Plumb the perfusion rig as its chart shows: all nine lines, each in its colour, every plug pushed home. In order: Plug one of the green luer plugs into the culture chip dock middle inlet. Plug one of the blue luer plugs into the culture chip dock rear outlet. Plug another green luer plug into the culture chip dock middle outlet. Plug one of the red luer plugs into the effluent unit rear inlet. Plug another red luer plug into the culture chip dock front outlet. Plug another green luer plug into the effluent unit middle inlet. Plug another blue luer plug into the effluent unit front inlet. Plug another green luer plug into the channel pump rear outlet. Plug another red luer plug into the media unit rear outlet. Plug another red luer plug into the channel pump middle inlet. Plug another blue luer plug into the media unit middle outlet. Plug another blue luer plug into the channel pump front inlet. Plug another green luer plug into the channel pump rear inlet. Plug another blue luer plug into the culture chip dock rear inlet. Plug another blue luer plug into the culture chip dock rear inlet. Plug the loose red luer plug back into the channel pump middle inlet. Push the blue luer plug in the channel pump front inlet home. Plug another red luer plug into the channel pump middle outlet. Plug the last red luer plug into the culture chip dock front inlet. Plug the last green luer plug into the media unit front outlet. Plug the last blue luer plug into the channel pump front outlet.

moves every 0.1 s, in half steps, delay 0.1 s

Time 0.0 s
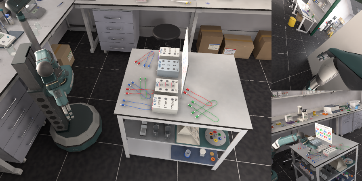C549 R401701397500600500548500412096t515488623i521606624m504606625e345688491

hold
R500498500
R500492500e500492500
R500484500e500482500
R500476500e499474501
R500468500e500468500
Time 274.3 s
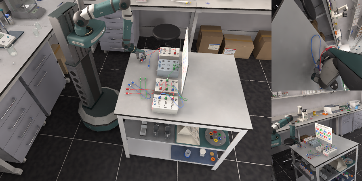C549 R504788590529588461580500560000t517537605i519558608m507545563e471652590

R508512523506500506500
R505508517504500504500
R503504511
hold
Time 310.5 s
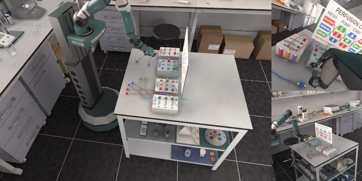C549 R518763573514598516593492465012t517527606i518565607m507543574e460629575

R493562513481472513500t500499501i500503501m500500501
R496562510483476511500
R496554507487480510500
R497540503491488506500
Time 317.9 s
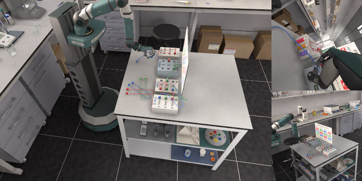C549 R524768577541587472590467530001t517534607i519556608m507545563e468643580

R528472509533518496500
R530474507534518495500
R530478507535518496500
R532478507535518496500
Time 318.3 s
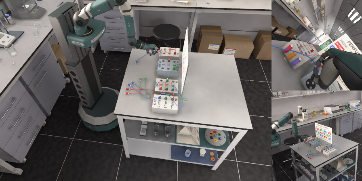C549 R530763580541590488591460508001t517534607i519556608m507545563e466639580

R534482509534518495500
R535484510534518495500
R534488509534516498500
R535488510533516496500
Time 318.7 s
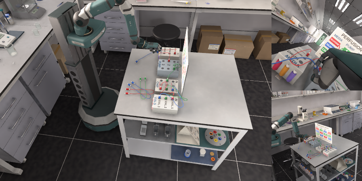C549 R538758583544590508589458483001t517534607i519556608m507545563e466638581

R535490510534516495500
R535492510535516496500
R537494509535516496500
R537498509535516496500
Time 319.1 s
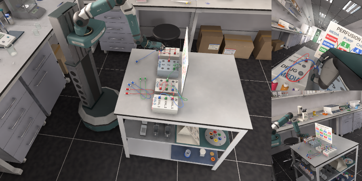C549 R544756585547585522586462465001t517534607i519556608m507545563e467640581

R535502510535516496500
R535504510535516496500
R535508510535516496500t504517490m500501499
R538510510535516496500
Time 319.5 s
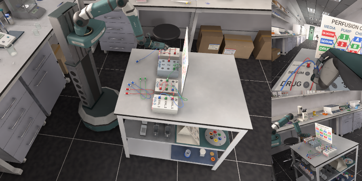C549 R552756588553576537580472446001t517534607i519556608m507545563e469644582

R535514510535514496500
R531518509534514498500
R527524507531514498500
R523530506527512496500
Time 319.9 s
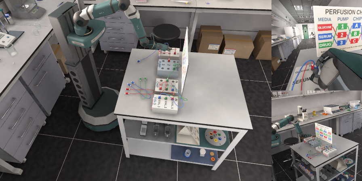C549 R560759591559564549572486433002t518534607i519556608m507545562e471651583

R517528503517508497500
R508520500510504499500
Rt502518490i503483490
R499502499
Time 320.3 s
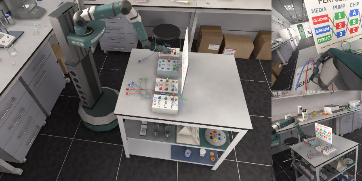C549 R564764593563556554568495427002t518534607i519556608m507545562e473659584

hold
hold
R501510499497500500500
R503518497494498500500
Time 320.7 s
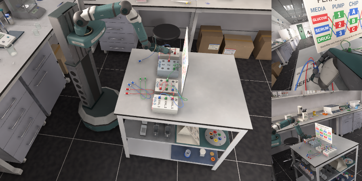C549 R564764592563555555568495427002t518534607i518556609m507545562e473659584

R501520499
R500514500
R500508500499500499500
hold
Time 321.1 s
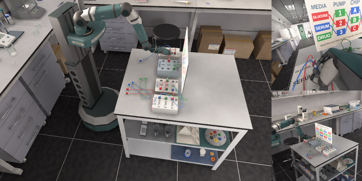C549 R564767592562557554569493428002t518534607i518556609m507545562e474662584

R499504504500500500500
R497504506
R494504503
R492504497
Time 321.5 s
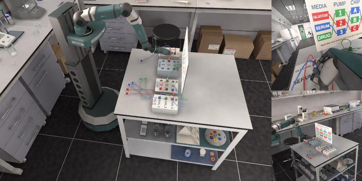C549 R564768593563556554569492428002t518534607i518556609m507545562e474663584

R496506493
R502506493
R506506497
R507504502
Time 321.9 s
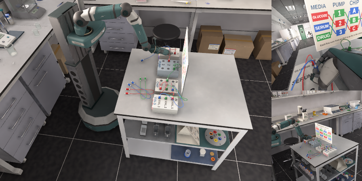C549 R564768592563556553569492428002t519534607i518556609m507545562e474663583

R504506504t501519489i504483489
R499508504
R496510501
R497514500
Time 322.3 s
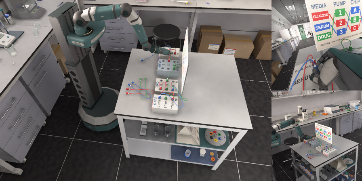C549 R564768592563556554569492428002t519534607i518556609m507545562e474663583

hold
hold
R497510500
hold
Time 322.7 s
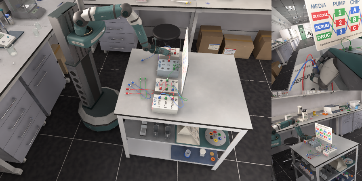C549 R564768592563556554569492428002t519534607i518556609m507545562e474664583

hold
R496514501
R496518501
R496520501
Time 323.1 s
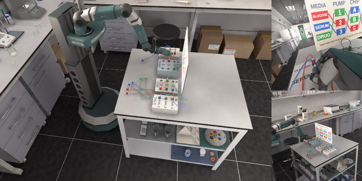C549 R564769592563556554569492428002t520534607i518556609m507545562e474664583

R496520501
R497520503
R497516503
hold
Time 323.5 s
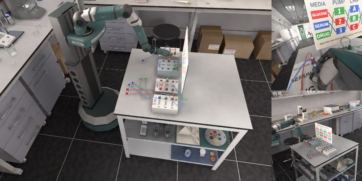C549 R564770592563556554569492428002t521534607i518556609m507545562e474665583

hold
R499510501
R499506501
R499504501
hold
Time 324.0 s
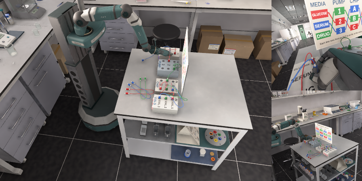C549 R564770592563556554569492428002t521534607i518556609m507545562e474665583

hold
R500500500500500500500
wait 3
Rt499518489i504483488m500499501
R499504501t498511495i502491493m500499504
Rt497501498i500503497m500499508
Rt497495499i499508498m499501508
Rt497494500i499509500m499499508
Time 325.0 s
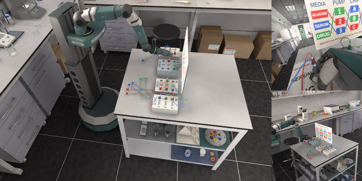C549 R564770592563556554569492428001t520534607i518557608m507544567e474665583

R500502500t498494501m500499504
Rt500498500i500502500m500500502
Rm500500501
Rt500501500i500499500
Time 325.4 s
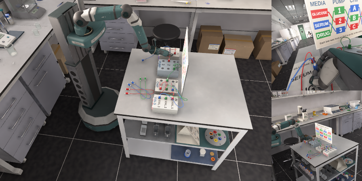C549 R564771592563557554569492428011t517528606i518565608m506544574e474665583

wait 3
R497496497t499490501i499510500
R493490493t498486504i498516504
R485482487500502500500i498514504
R478476483501504501500t499491503
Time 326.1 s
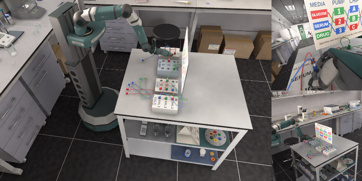C549 R563770591563557553568492428023t516521608i517574609m506543575e474664583

R475472480
R473468481500504500500
R466460477500504500500
R456454475499504501500
